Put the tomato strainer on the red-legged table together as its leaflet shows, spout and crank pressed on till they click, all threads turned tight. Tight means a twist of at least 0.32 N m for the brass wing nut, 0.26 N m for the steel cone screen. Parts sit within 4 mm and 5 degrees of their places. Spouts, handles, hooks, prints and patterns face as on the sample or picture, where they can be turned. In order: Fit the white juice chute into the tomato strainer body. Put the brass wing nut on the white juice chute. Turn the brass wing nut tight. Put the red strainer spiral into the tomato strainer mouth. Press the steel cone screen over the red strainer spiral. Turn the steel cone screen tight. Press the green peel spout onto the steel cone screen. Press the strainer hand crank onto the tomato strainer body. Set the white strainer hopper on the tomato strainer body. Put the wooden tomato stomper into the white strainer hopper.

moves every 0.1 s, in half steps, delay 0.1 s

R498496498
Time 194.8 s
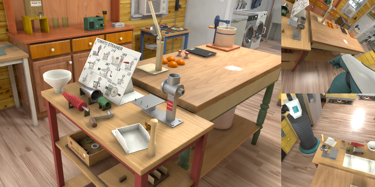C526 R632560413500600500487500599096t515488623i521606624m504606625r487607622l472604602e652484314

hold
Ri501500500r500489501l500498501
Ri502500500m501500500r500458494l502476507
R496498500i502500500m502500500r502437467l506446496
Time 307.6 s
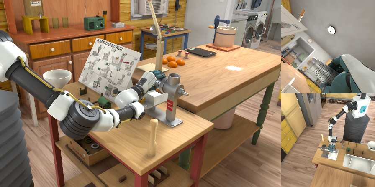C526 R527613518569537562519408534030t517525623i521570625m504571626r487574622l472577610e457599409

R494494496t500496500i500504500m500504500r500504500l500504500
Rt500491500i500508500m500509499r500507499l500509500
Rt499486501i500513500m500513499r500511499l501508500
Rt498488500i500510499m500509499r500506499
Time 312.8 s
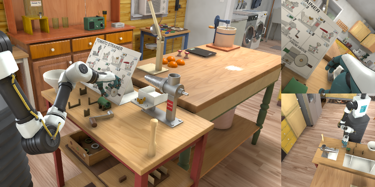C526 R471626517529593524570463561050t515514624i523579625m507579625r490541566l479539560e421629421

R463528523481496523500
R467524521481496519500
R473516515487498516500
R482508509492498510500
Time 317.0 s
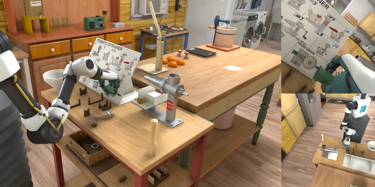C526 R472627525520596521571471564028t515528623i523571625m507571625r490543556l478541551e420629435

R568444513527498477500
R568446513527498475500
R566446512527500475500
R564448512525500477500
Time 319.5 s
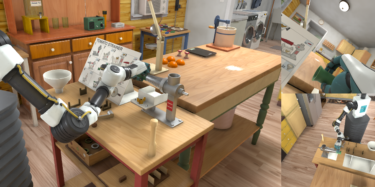C526 R510611530548570553552429547028t516528623i523571625m507571625r490543556l478541551e447613421

R511496484
R511496484
hold
R511496486
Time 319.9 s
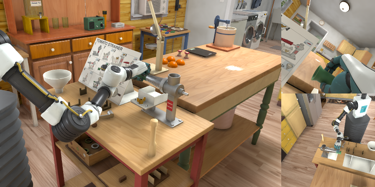C526 R511611530547570553552429547028t518528623i524571625m507571625r490543556l478541551e449611418

hold
hold
R508498488
R506498490
R504496492
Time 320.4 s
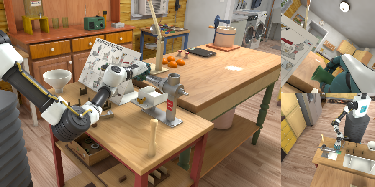C526 R511611530547570553552429548028t519527623i524571625m508571625r490543556l478541551e449611418

R500496496
R496496500
R494496502
R494496502
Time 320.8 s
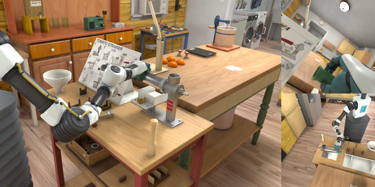C526 R510611530548570553552429547028t518528623i524571625m507571625r490543556l478541551e448612419

R494496502
hold
hold
hold
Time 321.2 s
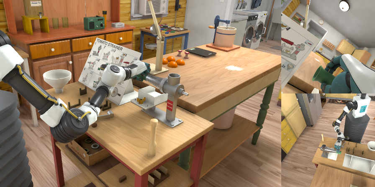C526 R510611530548570552553429547028t516528623i523571625m507571625r490543556l478541551e446614421

Rt506539482
Rt504530488i499485496m499484494
R496496500t501511497i500495499m500494498
R498496500t500499500i500501500m500501500
Rt500497500i500503500m500503500
Rt500496500i500505500m500505500
Rt500488500i500510500m500509500r500498503l500499502
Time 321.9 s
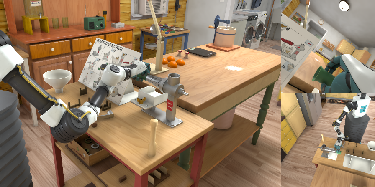C526 R510611531548570552553429547033t515525624i523573625m507573625r490543556l478541551e446613421

Ri500506500m500505500r500499503l501498505
R498496500t500493500i500501500m500501500r500498506l500499504
Rt500499500r500499503
Rl500500502
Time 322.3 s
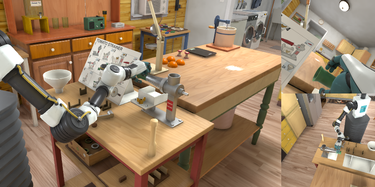C526 R510611531548570552553429547051t515514624i523580625m507580625r490542560l478540555e446613421

R496494498r500500502
R492488494
R486480487r500500502l500500502
R477468479r500500502
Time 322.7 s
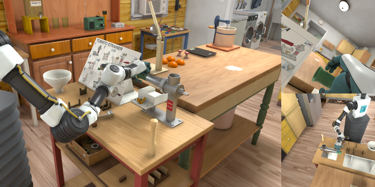C526 R509610530548570552553429547048t515515624i523579625m507579625r490541563l478540557e447613420

R473460473r500500502
R475462475r500500502l501500501
R479470481
R486484489r500499501
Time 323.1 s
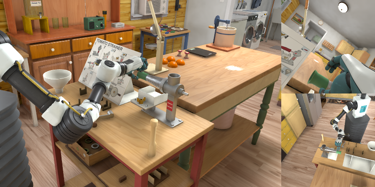C526 R505603525548570552553429547048t515515624i523579625m507579625r490541565l478540559e452606412

R494492498l500499501
hold
hold
hold
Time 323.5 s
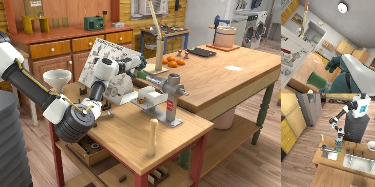C526 R504601524548570552553429547048t515515624i523579625m507579625r490540566l478539560e454603410

hold
B501502500
B505508500
B510516500
B514524500
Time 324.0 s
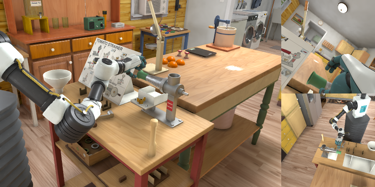C526 R503601524548570552553429547048t515515624i523579625m507579625r490540566l478539560e453604411

B519532499
B524540499
B527546499
B530551500
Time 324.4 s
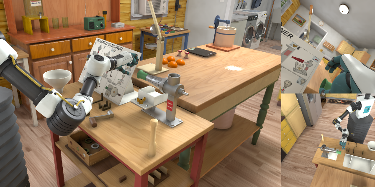C526 R492601535548570552553429546048t515515624i523579625m507579625r490540566l478539560e442604423

B532554500
B534557499
B535558499
B535558499
